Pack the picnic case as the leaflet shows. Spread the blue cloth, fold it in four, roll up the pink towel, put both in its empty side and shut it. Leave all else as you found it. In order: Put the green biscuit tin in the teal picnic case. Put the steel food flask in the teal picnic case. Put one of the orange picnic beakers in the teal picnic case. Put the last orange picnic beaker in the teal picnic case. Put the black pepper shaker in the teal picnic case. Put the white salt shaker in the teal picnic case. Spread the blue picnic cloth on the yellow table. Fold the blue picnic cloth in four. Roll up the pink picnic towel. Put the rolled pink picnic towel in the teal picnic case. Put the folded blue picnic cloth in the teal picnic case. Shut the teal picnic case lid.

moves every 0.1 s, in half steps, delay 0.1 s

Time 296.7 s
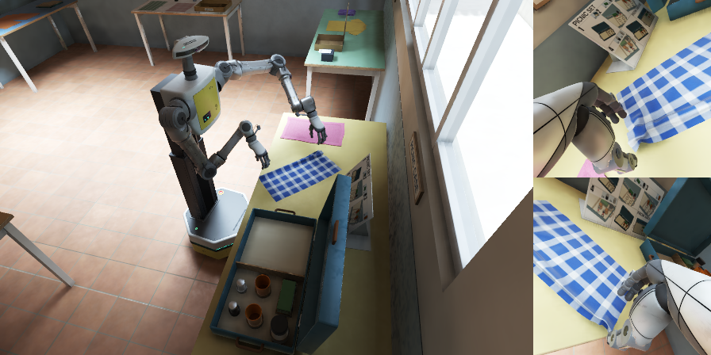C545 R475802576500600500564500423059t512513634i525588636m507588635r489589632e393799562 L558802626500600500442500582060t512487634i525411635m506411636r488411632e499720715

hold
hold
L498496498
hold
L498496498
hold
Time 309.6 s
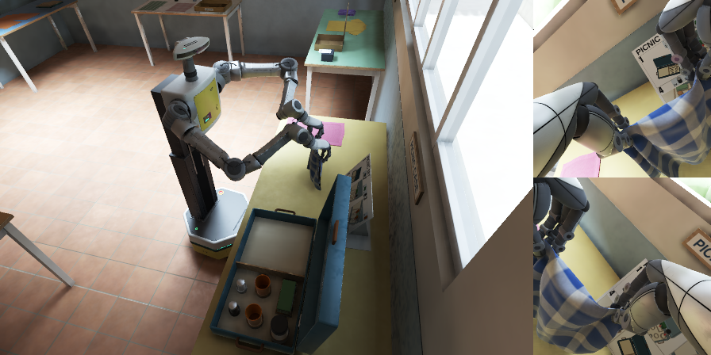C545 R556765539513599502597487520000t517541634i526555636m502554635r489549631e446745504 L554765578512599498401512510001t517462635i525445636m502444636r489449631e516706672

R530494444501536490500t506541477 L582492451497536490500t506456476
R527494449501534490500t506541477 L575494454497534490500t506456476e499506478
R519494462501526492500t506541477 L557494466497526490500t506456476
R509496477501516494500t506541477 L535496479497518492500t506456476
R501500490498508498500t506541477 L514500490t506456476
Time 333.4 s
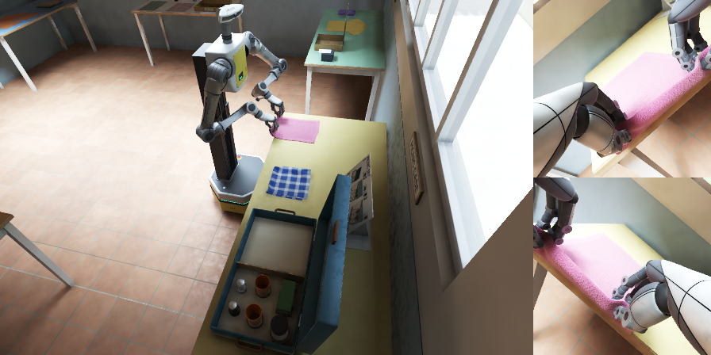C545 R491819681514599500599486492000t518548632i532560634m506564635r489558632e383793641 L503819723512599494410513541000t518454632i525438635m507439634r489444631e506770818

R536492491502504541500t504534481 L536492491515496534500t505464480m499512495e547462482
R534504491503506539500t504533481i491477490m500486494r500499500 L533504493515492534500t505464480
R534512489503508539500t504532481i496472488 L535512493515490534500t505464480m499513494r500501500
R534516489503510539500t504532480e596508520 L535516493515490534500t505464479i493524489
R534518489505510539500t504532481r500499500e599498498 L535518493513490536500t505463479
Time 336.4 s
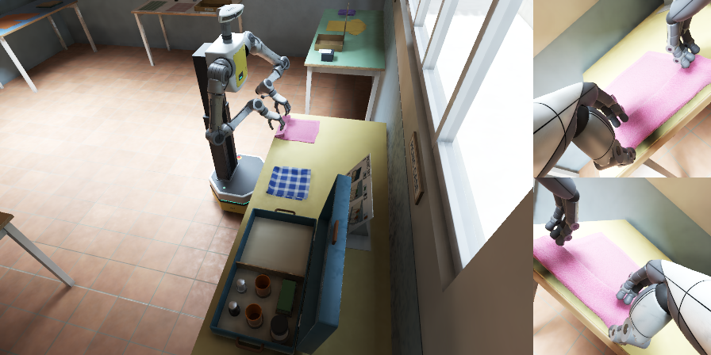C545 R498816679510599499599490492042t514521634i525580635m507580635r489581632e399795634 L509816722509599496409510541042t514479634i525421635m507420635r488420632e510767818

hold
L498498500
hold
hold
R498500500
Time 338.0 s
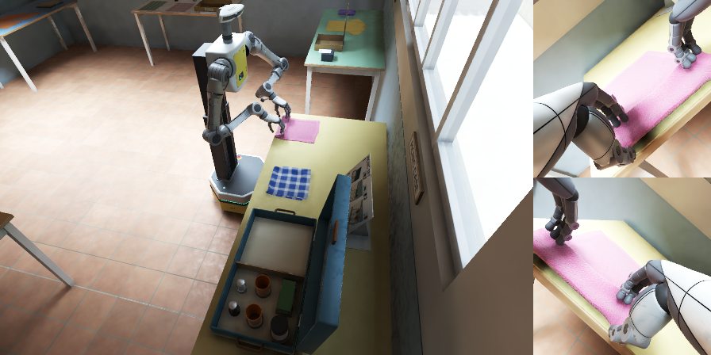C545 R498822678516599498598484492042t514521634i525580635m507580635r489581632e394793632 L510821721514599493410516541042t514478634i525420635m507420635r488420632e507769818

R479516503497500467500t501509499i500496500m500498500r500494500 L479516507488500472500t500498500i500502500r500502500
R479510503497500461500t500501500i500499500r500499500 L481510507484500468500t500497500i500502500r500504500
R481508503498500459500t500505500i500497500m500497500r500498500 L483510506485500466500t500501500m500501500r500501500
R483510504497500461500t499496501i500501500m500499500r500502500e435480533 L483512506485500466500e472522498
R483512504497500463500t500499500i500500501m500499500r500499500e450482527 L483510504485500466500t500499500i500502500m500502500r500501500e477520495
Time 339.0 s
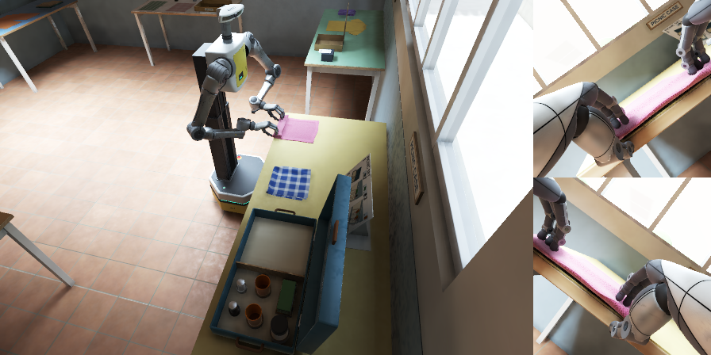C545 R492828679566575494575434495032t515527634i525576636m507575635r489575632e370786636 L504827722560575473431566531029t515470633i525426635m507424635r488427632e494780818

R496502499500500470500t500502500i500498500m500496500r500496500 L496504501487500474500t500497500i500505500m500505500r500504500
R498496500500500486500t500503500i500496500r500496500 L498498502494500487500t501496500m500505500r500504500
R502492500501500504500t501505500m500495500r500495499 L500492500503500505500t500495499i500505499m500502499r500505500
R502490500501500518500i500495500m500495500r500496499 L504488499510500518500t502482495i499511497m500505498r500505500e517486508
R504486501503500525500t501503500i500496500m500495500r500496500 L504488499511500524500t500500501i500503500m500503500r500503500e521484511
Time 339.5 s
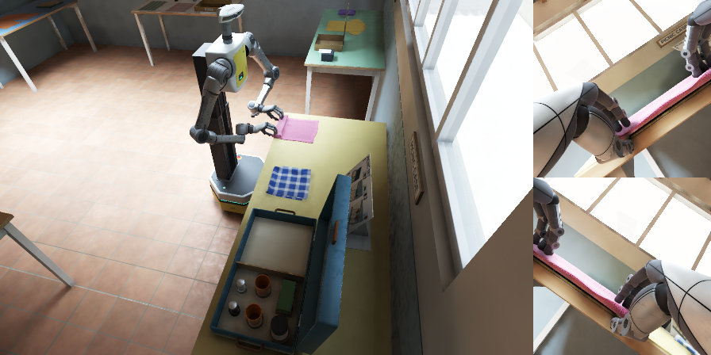C545 R492827679576564494564423495022t516532634i525570635m507571635r489569632e375786630 L504827722570564468442577526020t516467634i525432635m507430635r489432632e491782816

R504486499502500531500t501504500i500496500m500495500r500496500 L506486499512500528500t500501502i500502501m500503501r500503500e518482513
R504484499502500531500t501504500i500495500m500494500r500496500e456502585 L506486499512500528500t499507502i500502501m500503501r500504500e516482514
R504486501501500520500t501504500m500494500r500496500e470502569 L504488499508500517500i500504500m500505500r500504500
R502490500t501504500i500495500e487502533 L500490500503500506500m500505500
R500494500t501515495i499492497m499495497r500495500 L500494500t501488497i499505498m500502499r500503500
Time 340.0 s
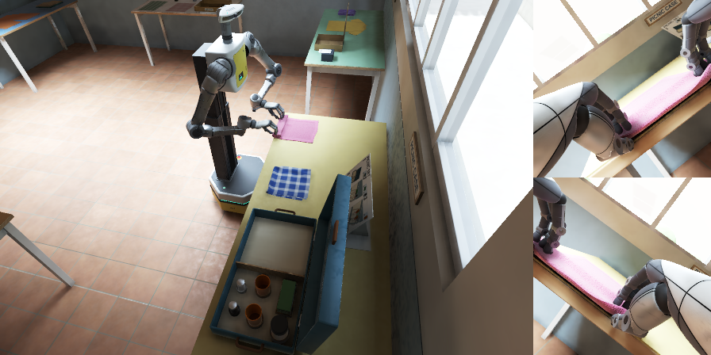C545 R493825679560580495579440494011t516537634i525564635m507564636r489563631e366786645 L505825722555580475427561533013t516465635i525438636m507435635r489437632e496778819

R498494500500500502500t503529487i498484493m499491495r500495500 L498496500502500502500t503471490i498513495m500505497r500503500
R488488500502502514500t504531486i497483493m499490495r500496500 L488490500506500513500t505460481i497520491m499509495r500503500
R479482505502502529500t503527488i497486494 L477482505513500526500t504465482i497519491
R472480510503500537500t503525489i498487495m500491497 L471480508515500534500t504468484r500502499e503492508
R475480509503500539500t502522491i499488495m500492497r500499500 L475480507515500536500t503471486i501518492e510492503
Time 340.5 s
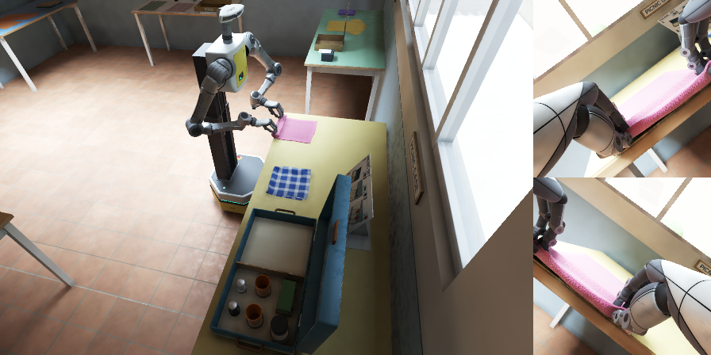C545 R491823679551586496586449493002t517542633i524560635m506561635r489556631e365786649 L503823722546586479421551535002t517457633i520441635m506439634r489442632e496777820

R492480501502500541500t502519492i499490496 L494478499517500535500t503474488i501517493m500507497r500502500e521488497
R513478496502500541500t501516494i498491497m499493498 L515476494517500535500t502477490i501515494e531482492
R533476493502500541500t501513495i499493498m499494498 L534474491517500535500t502479492i499514495m500506498e544474486
R542478492502500541500t501512496i499494498m500495498 L542476488515500534500t502482493i497512496e553468483
R546482490502502541500t501510497i499495499m500496499r500499500 L544484488515498534500t501484494i498511496m500506498r500501500e555464479
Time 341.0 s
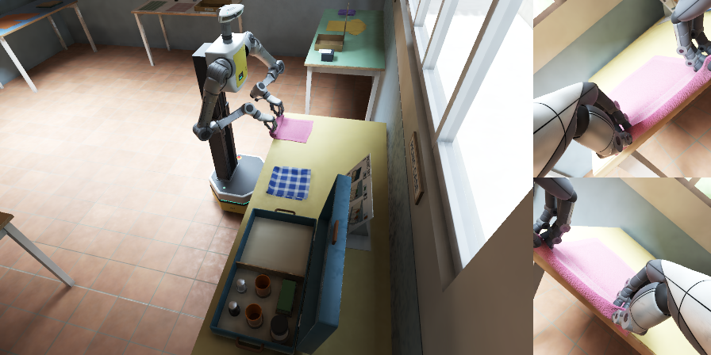C545 R490818680519598498598481492002t517541634i524560635m506560635r489555631e380793643 L502818723516598493410518540002t517458633i525441635m506438635r489444632e502773819

R542492490502504541500t501509498i499496499 L542494488517496535500t501486495i499509496m500505498r500502500
R538504489505506539500t501508498i500497499m500497499 L538504489517494537500t501489497i499507498m500504499
R536516489505508539500t501507498r500499500e607512515 L536514489515492536500t501491497i500506498m500503499
R536522491505510539500t501506498i500498499m500497499e608502491 L534520491513490536500t501492498i500506498
R536522489505510539500t500505499e607496483 L536524491515490536500t501493498i500505499
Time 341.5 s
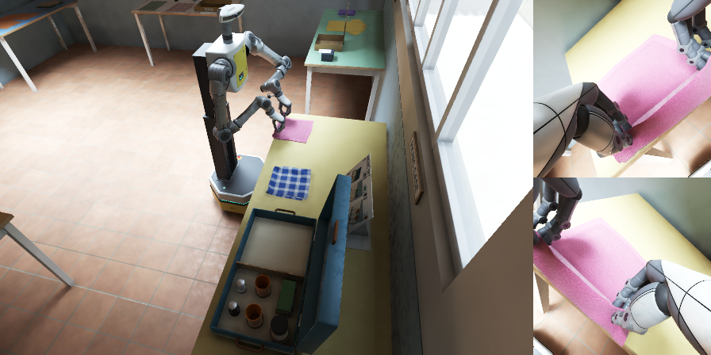C545 R500818678483599502598517489003t517540635i525560635m506560636r489554631e410800647 L512818720484598506409483537003t517459634i525442635m506438635r489446632e514765814

R536522487505510539500t500504499i500499500e602488476 L536524491513490536500t500495499i499503499m500502499
R534522489505510533500m500498500e585486482 L534522491512492532500
R521512493501504508500t500502499i500501500m500501500r500504500 L519512495503498506500t500498499i499500499m500500499r500497500
R506502499497496481500r500505500 L506500499495504481500i500499500m500501500r500495500
R496494499494492469500t500498499i500505500m500505499r500509500 L494496501490506470500t499503500i500494500m500497500r500491499
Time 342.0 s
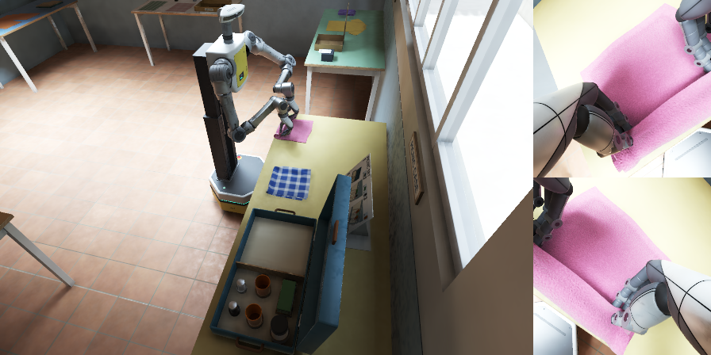C545 R508824675457590508588544483004t517539635i525560635m506560636r489555631e431798643 L520823718459590513414457528004t517460635i525442635m507438635r489445632e520761808

R496496499496492471500t500500499i500501500m500501499r500505500 L494498501490506472500t500501500i500496500m500499500r500494500
R502500498497494475500t500497500i500504500m500504499r500507500 L500500500491506479500t499505500i500494500m500496500r500493500
R504500499497496479500i500502500m500502500r500504500 L504502499492506483500t500502500i500498500m500499500r500497500
R504498499498496484500t499494500i500505500m500505500r500506500 L504500499494504485500t499506500i500496500m500496500r500495500
R502498498498496488500t499496500i500501500m500502500r500502500 L500498500494504487500t499504500i500499500m500499500r500498500
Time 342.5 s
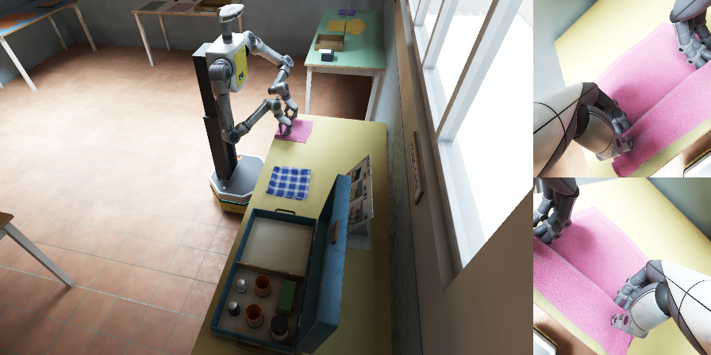C545 R509823675478598503597522487012t516536634i525565635m506565635r489565631e422798638 L521823718479597508409477535013t516464634i525435635m507435635r489435631e517764812

R502498498499498490500t499494500i500504500m500504500r500504500 L500498500496502487500t499507500i500496500m500496500r500496500
R502500500499498490500t499496500i500502500m500502500r500502500 L502500500497502490500t499504500i500498500m500498500r500498500
R502500498499498490500t499494499i500505500m500505500r500505500 L504500499497502492500t499506500i500495500m500495500r500495500
R502496498499498492500t499496500i500502500m500502500r500502500 L504496499497502494500t499503500i500498500m500498500r500498500
R502478498499498494500t499494500i500505500m500505500r500505500 L502478500497502495500t499506499i500495500m500495500r500495500e510488503
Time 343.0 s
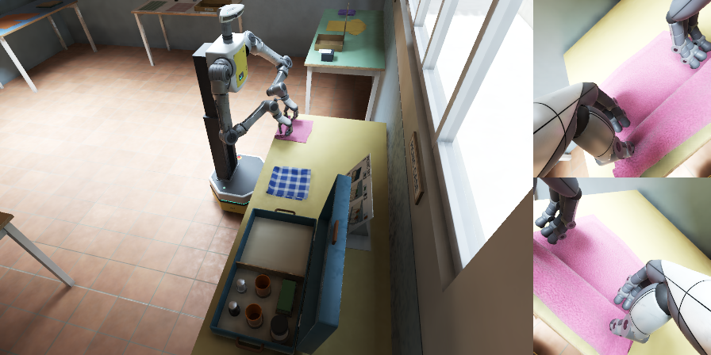C545 R511823675488599501599512489025t515529634i525570635m506570635r489571631e419797637 L523823718489599505408488538024t515471634i525431635m507430635r488430631e515765813

R496460499499498494500t499492500i500507500m500507500r500507500 L496460501497502494500t499509499i500493500m500493500r500493500e514484504
R475458505500496488500t499493500i500508500m500508500r500508500 L477458507496502487500t499509499i500492500m500492500r500492500
R452470511499496480500t500498500 L452470511493504481500t500503500
R433482517498498473500r500502500e408492493 L433482517489504476500t500499501
R431488519498498473500t500502500 L429488518489502476500t500497501
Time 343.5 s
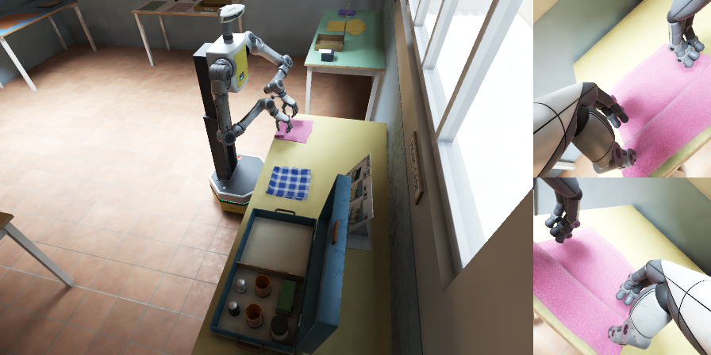C545 R508816675498600500600502492043t514520634i525579635m506579635r489580631e413797635 L519816719498600501408498540044t513481633i525421635m507421635r488420631e514765816

R454494512498498484500 L452494511492500485500
hold
R500502500
hold
hold
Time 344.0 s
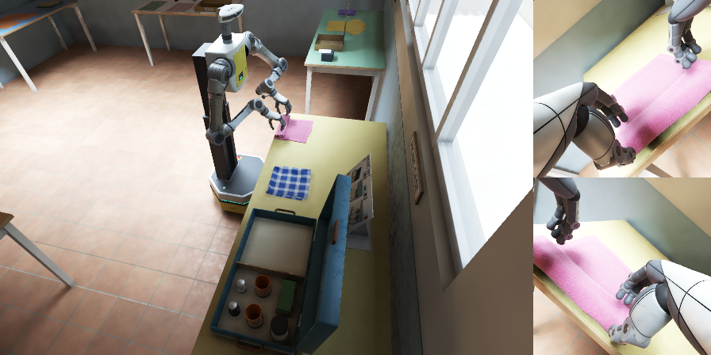C545 R499815677510599499599490493042t514522634i525580635m506580635r489581631e400795634 L511815721509599495409511540042t514478634i525421635m507420635r488420631e507770818

L494496501
R494498503
R496498501
hold
hold
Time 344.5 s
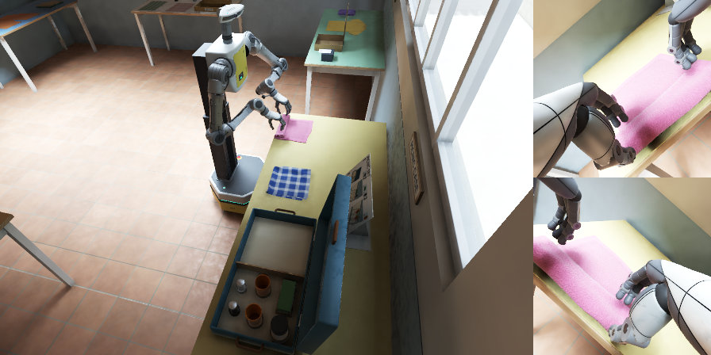C545 R498814678510599499599490493042t514522634i525580635m506580635r489581631e399795635 L510814721509599495409510541042t514478634i525421635m507420635r488420631e507770818

hold
hold
R496504499501500496500t500499500i500501500m500501500r500501500 L496504499499500496500t500501500i500499500m500499500r500499500
R494508497499500492500 L494510497497500494500
R495516495500500486500 L493518495495500489500
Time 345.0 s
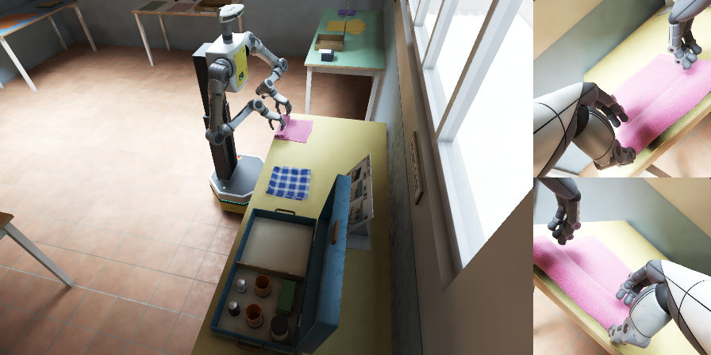C545 R498815678512599499599488493043t514521634i525580635m506581635r489581631e398795634 L511815721511599495409512540042t514479634i525420635m507420635r488419631e506770818

R493522493499500482500 L493522495494500485500e486512500
R493522493498500486500 L492520497494500485500e488510500
R493518495500500488500 L492516497495502489500
R490524499499500490500 L488522500495500491500
R481532503500500488500t500501500i500499500m500499500r500499500 L481532505495500489500t500499500r500501500
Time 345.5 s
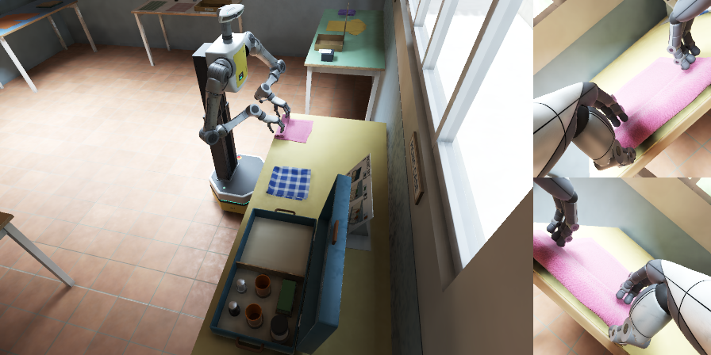C545 R498820676523597498597476493044t514521634i525581635m506581635r489582631e389793633 L510820719521597490412523540043t514479634i525420635m507419635r488419631e503773818

R479526505499502480500t500504500i499498500 L479528507491500481500i500501500m500501500
R479516503498502467500t500501500i500499500e430480527 L481518505486500472500t500499500r500502500e471516506
R481510503497500461500t500502500i500498500r500497500e426478536 L481512505484500468500t500496500i500502500r500504500e473516502
R481510503495500461500t500499500i500499500m500499500r500499500e429478547 L481510505485500466500t500499500i500501500m500501500r500501500e474516500
R481510503497500461500 L483512506485500466500e474518498
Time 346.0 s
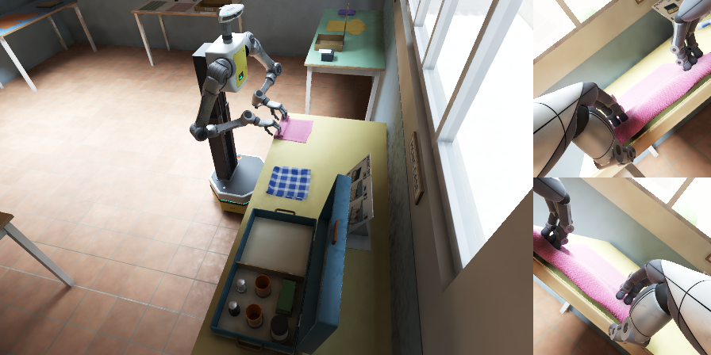C545 R494825677546589496589454493040t514523634i525579635m506580635r489579631e374788639 L506825720542589481419546537040t514476634i525421635m507420635r488422631e495778820

R481514505497498463500t500501500i500499500r500499500 L483512506484500468500t500499500i500501500m500502500r500501500e475518494
R485516504498498467500r500497500e496490469 L487510504486500470500t500497500m500501500r500503500e481516491
R492510501498498469500t501510498i500494499m500498499r500495500 L492506503488500472500t501490498i500505499m500503499r500505500
R496506497498500469500t500502500i500497500m500497500r500498500 L494506501487500474500t500498500i500503500m500503500r500502500
R496504499498500467500t500502501i500496501m500496501r500497500 L496504501487500474500t500499500i500504500m500505500r500503500
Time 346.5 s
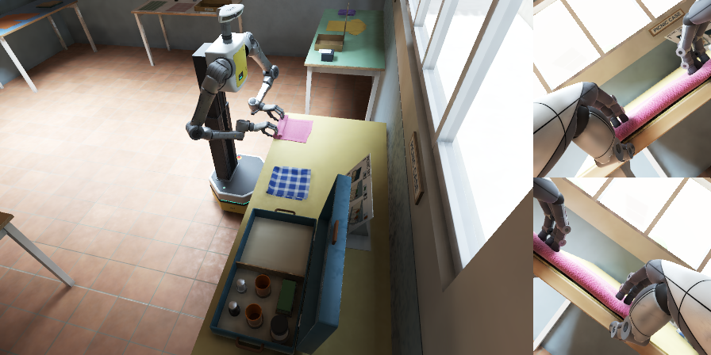C545 R492827678568573494573432495036t515526634i525577635m506579635r489577631e367785639 L504827721563573472434569530034t515473634i525423635m507422635r488424631e490782818

R496502499498500469500t500501501i500497501m500496501r500497500 L496504501487500474500t500500501i500503500
R498500500499498476500i500495500m500495500r500495500 L496502501489500476500t500494499i500503499m500502499r500504500
R502496500t501504500i500496499m500494500r500496500 L498498500495500489500t502480494i499510497m500505498r500504500
R502492500500500502500t501508498i499493498m500498499r500495500 L502492500503500505500t500500501i500501500m500503500
R502488500500500514500t502521494i498487496m500495498r500495500 L504490501506500513500t499503502i500500501m500503501r500504500
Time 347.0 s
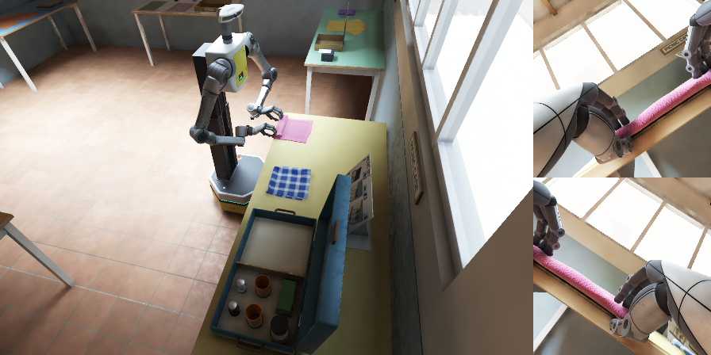C545 R492827678582557494557418496023t515531634i525570635m506571635r489571631e376786630 L503827721575557466448582523014t517460631i524432633m507429634r489430631e487785815

R502486500501500520500t500500501i500498500m500497500r500498500 L502488500508500517500t498509502i500501502m500503501r500504500e515488510
R504486501503500523500t499497502i501499501m500497501r500497500 L502486498509500519500i500502501m500504501r500504500
R504486499501500520500t498492502i501504501m500497501r500496500 L504484499509500519500i500504500m500505500r500505500
R502488498501500510500m500495500r500495500 L504488499i500505500m500505500r500504500
R500492500500500498500m500495500 L500494500500500500500i500505500m500505500
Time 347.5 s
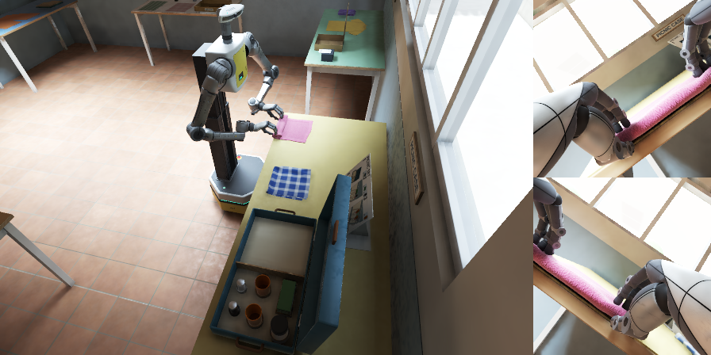C545 R493825677572569495569428495016t516534634i525567635m506567635r489565632e369785635 L504825721566569470437572529021t515470634i525432635m507434636r489435632e490782818

Rt501512497i499495499m500498499e502500500 L500498500i500505500
R498498500500500500500t503528490i498485495m500496497 L498498500500500500500t502483496i499508497m500505498r500504500
R494494501502502516500t505539482i497478492m500491495 L494492501504500513500t504467488i498516493m499509495
R489488505502502529500t504535482i498481492m499490495 L487486504511500524500t505459481i497520490m499512494r500504500
R483480506501500535500t504532482r500499500e444492627 L485482506514500530500t504464482e504490513
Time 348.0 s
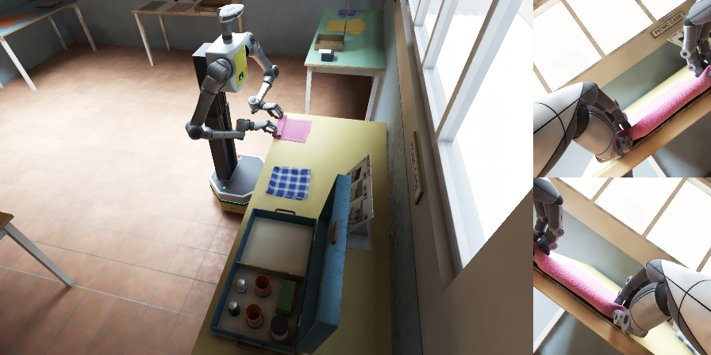C545 R492824677567574495574433494003t518543632i524563634m507564634r489562632e367785639 L504823720562574472433568530005t517461632i524440634m506440634r489441632e490781819

R484476502502500533500t504533482i498481492m499488496r500498500e466494602 L483484506516500532500t504465482i497520491r500503500e507492509
R488480502502502533500t504532483r500497500e499504522 L485484504516500532500t504468484e507494507
R488486502503502535500t503530485i497482493e528514461 L488484500516500532500t503471487i498518493m500511496r500503499e505494505
R490490501503500539500t503528486i496483493r500498500e546520444 L492484499516500532500t502476490i498515494m500509497r500503499e510494499
R496488499503498539500t502525489i497485495m500490496r500498500 L498484498516500532500t502480493i498512496m499508498e517492494
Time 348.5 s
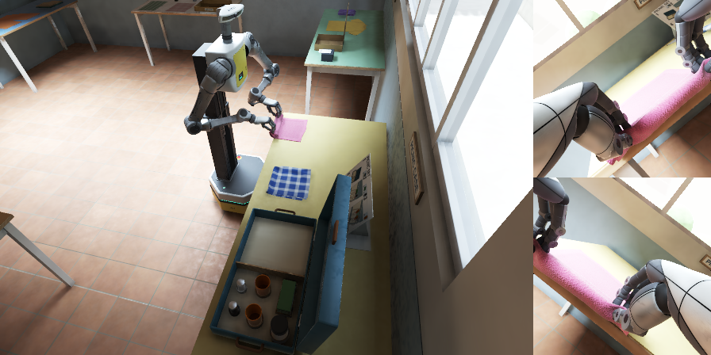C545 R488820679542591497590458492002t518544632i526561634m506563635r489560632e362785653 L499820722537591483417541538003t517461633i524441634m507441634r489444632e491779821

R514484498503500539500t502521491i498488496m500491497 L517482496516500532500t501484495i499509497m499506498r500503500e530488490
R533480493501500536500t502519492i498489496m500492497r500498499 L535480493516500532500t501488497i500507498m500505499e545480484
R546480490501500536500t501515495i498491497m500493498 L546480488516500532500t501490498i500506499m500504499r500503500e553474481
R548482489503500539500t501512496i499493498m500495498 L546480486514498532500t501492498i500504499e554472477
R542490488503502539500t501509497i499495499 L542492488514496532500t501493498e550474477
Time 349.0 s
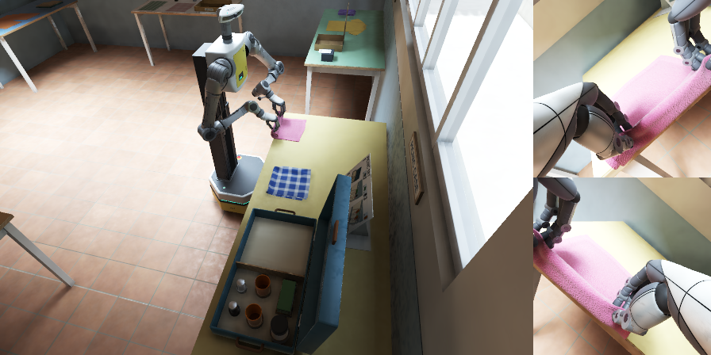C545 R493816678511599499599489492003t517542634i525561635m506561635r489557631e384794646 L505816720508600496409509541005t516463635i525442636m507442636r488447632e500776818

R538502489503506537500t500507498i499496499m501496499r500499500 L538504489516494532500t501493498m500504499r500502499
R534514491503508537500t500505498i499497499m501497499 L534512491516494532500t501494498i499503499
R532518490503510537500t500504499i500498499e601506500 L531518492514492532500t501494499i500502500m500503499
R532520490503510537500t500503499m500498499e600498480 L533522493514490532500t501494499
R534520489505510535500i500499500e597492471 L534522491513490534500t501495499
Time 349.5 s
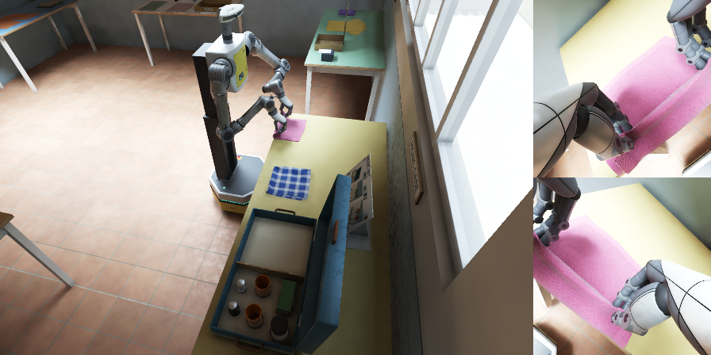C545 R502819675477597503597523487005t517540634i525562635m507561635r489556631e413800648 L514819718479597508409477535007t516465635i525442636m507443636r488448631e510770812

R534522489505508535500t500503499e593488473 L534522491511492534500
R532522490506508531500m500499500e578486475 L532520490510492530500
R521512493501504510500t500501500i500501500m500501500r500503501e538490477 L521512495503496508500t501496499i500498500m500499500r500496500
R506502497498498486500t500501500i500501500r500505500 L508502499496502487500t501494499m500498500r500494500
R498498498495494475500t499496500i500505500m500505500r500510500 L500496502493506477500t501497499i499494499m500494499r500488500
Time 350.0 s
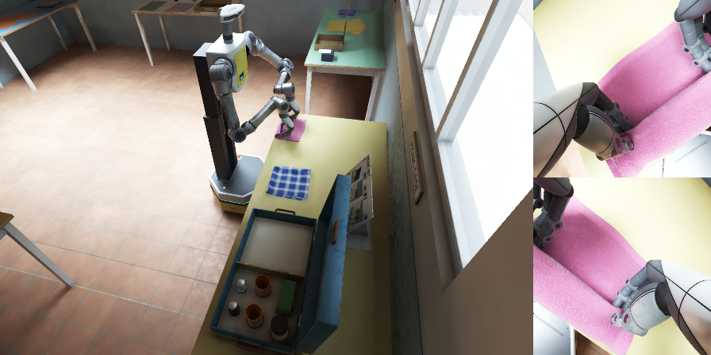C545 R509823674458590507589543483007t516538635i525562635m507562635r489558631e432797642 L521823716459590513414457528008t516466635i525441636m507441636r488446631e516767806

R498498498495494477500t500499500i500501500m500502500r500505500 L498496500493506479500t501495499i499498499m500498499r500494500
R502498498497496481500t499496500i500503500m500504500r500506500 L502498498494504483500t500499499i499496499m500495499r500494500
R504500499498496486500t500498500i500501500m500501500r500502500 L504500499494504487500t500498499i500497500
R504498499500498488500t499495499i500504500m500504500r500505500 L504498499495502489500t500502499i500494500m499494499r500495500
R502498498499498490500t500498499i500501500m500501500r500501500 L504498499495502489500i500498500m500498500r500497500
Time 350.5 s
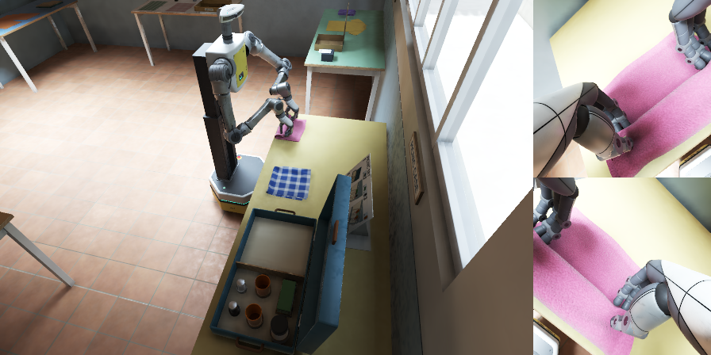C545 R510823673473596503595527486016t516534635i525566635m507566635r489567631e426797638 L522823716474596509410473534013t516464634i525434635m507434635r488435631e514768809

R502498498499498490500t499496499i500503500m500504500r500503500 L504498499497502490500t499505500i500496501m500497501r500495500
R502498498499498492500t499493499i500506500m500506500r500506500 L504498501497502492500t499508500i500494501m500494501r500493500
R504498499499498494500t498489499i500509500m500509500r500509500 L504498499497502494500t498512500i500491500m500491500r500491500
R504494499499498494500t499495500i500502500m500502500r500502500 L504494499497502494500t499505500i500500499m500499500r500499500
R500472500499498494500t499495500i500502500m500502500r500502500 L500472500t499505500i500499500m500499500r500499500e510488501
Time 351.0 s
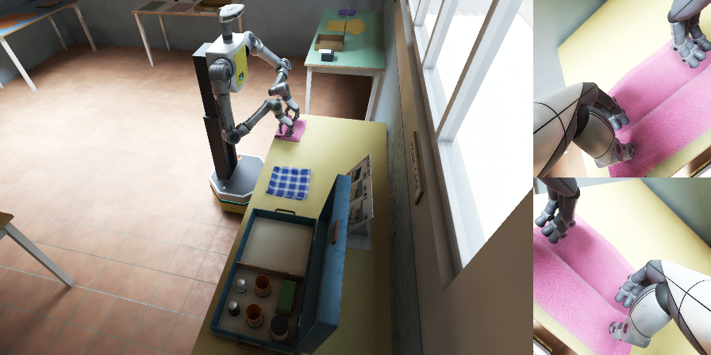C545 R512822673480598502597520488035t514524633i525575635m507575635r489576631e424797637 L524822716482598507409480536033t514475634i525425636m506425635r488425631e513769810

R490452501499498492500t499494500i500505500m500504500r500504500 L492452503497502494500t499506500i500497500m500497500r500496500e514486504
R469456506499496480500t499497501m500505500r500506500 L469456508492504483500i500493500m500494500r500493500e494500515
R446474513496494469500t500501501 L445474515488508472500t500501500m500495500e468518526
R433482517495494463500 L431484519487506466500e451528530
R433486519497496465500 L433488519486504468500
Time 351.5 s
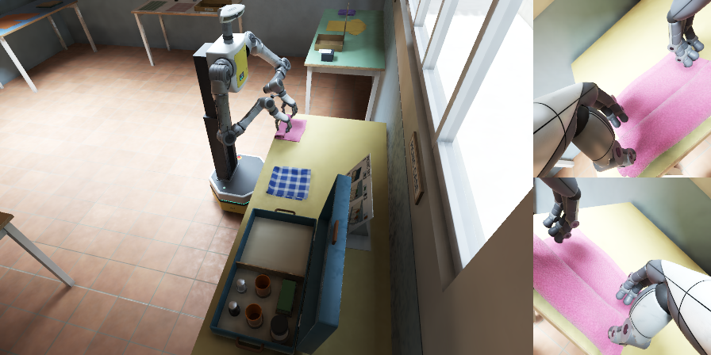C545 R506814674497600500600503491043t514520634i525580635m507579635r489581631e416797635 L518814717497600501408497540043t514480634i525420635m506420636r488420631e511769814

R456494512499498478500 L456492510491502479500
hold
L500502498
hold
hold
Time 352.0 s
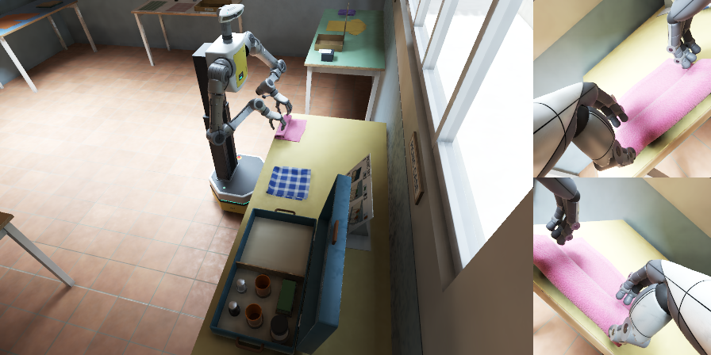C545 R500813676510599499599490492042t514521634i525580635m507579635r489581631e400795634 L512813719510599496409510541043t514479634i525420635m506420636r488419631e504773817

hold
L494498501
L496498501
hold
hold
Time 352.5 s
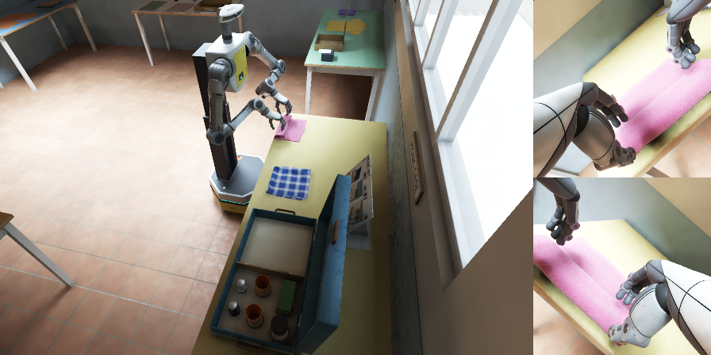C545 R499813676510599499599490492042t514521634i525580635m507579635r489581631e400795634 L511813719509599496409510541043t514479634i525420635m506420636r488419631e504773817

hold
hold
R496504499499500494500t500499500i500502500m500502500r500501500 L496504499497500495500t500501500i500499500m500499500r500499500
R496510499498500488500 L496510499493500489500
R494520497499500478500 L494520501491500481500
R490524497498500471500 L492526499489500474500e474514511
